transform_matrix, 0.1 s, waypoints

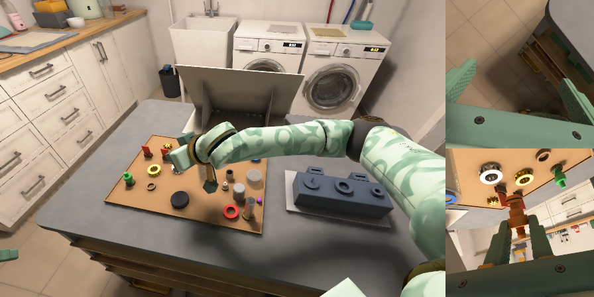R 555 -76 138, 70 36 -61, -38 92 10, 24. L 476 363 80, 42 0 -91, 0 -100 0, 110. Base. Head -25 44. Camera 162 -35 524, 65 -30 -70, -42 -91 0
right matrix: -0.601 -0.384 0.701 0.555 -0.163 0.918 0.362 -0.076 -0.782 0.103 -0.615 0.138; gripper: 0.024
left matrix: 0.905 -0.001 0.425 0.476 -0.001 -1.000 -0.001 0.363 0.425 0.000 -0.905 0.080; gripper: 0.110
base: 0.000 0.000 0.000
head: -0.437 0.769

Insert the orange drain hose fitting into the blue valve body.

right matrix: -0.840 -0.133 0.527 0.522 -0.030 0.979 0.200 -0.194 -0.542 0.152 -0.826 0.178; gripper: 0.016
left matrix: 0.911 -0.001 0.412 0.476 0.001 -1.000 -0.004 0.363 0.412 0.004 -0.911 0.080
head: -0.434 0.772
